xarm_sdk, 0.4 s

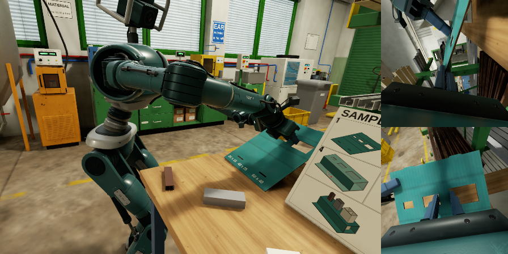R 645 -183 114, 70 37 -62, 45 -89 -2, 26. L 647 -50 131, 62 -78 11, 42 21 -89, 2. Base. Camera 307 -878 371, -3 95 -32, 100 5 4
right.set_servo_cartesian([645.4, -183.3, 113.6, -178.1, -51.8, 25.4])
right.set_gripper_position(203)
left.set_servo_cartesian([647.2, -50.5, 131.2, -83.1, 26.9, -138.3])
left.set_gripper_position(15)
base.move(0.0, 0.0, 0.0)

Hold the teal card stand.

right.set_servo_cartesian([598.0, -199.4, 118.0, -178.4, -50.2, 25.3])
right.set_gripper_position(296)
left.set_servo_cartesian([646.8, -51.0, 131.9, -82.6, 26.5, -138.3])
left.set_gripper_position(0)
base.move(-0.1, -0.1, 0.0)
